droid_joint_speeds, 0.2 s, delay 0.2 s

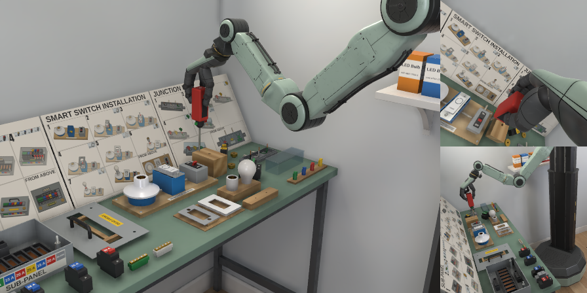R joints 43 39 87 6 -90 -7, 623 -449 1087, 0 0 -100, 83 -55 0, 35, tips 19 28 149, 32 82 150, 8 83 150, -13 51 68. Torso joints 721. Base. Camera 293 1089 1518, 16 -92 -35, -98 -17 2

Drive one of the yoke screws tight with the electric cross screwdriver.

[-0.47, -0.18, 0.33, -0.29, -0.15, 0.36, 0.82, 0.000, 0.000, 0.000, 0.000, 0.000, 0.000, 0.000, 0.000, 0.000, 0.000, 0.000, 0.000, 0.000, 0.000, 0.000, 0.00]
